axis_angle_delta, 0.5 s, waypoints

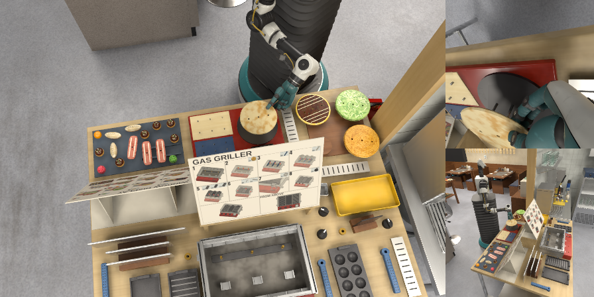R 328 -514 91, 12 -99 0, -2 0 -100, 0, tips 15 38 124, 23 53 124, 7 53 123, -10 43 56, -22 41 51. Base. Camera 804 -1116 1538, -30 22 -93, 64 76 -2

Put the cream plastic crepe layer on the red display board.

position: 0.3 -0.4 -0.7; thumb: 0.1 1.7 -0.7; index: -0.1 -0.6 -0.2; middle: -0.1 -0.4 -0.2; ring: 0.0 0.0 0.0; little: 0.1 0.0 0.1
base: 0.0 0.0 0.0
